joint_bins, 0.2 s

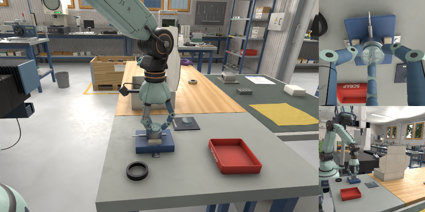R joints -22 11 108 -5 51 -25, 397 162 71, 0 0 -100, 65 76 0, 39, tips 0 -26 146, 24 14 146, -25 14 146. Torso joints 179. Base. Camera 295 -351 376, 20 89 -41, 98 -21 2

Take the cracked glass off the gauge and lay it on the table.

128 127 127 128 129 128 43 128 128 128 128 128 128 128 128 128 128 128 128 128
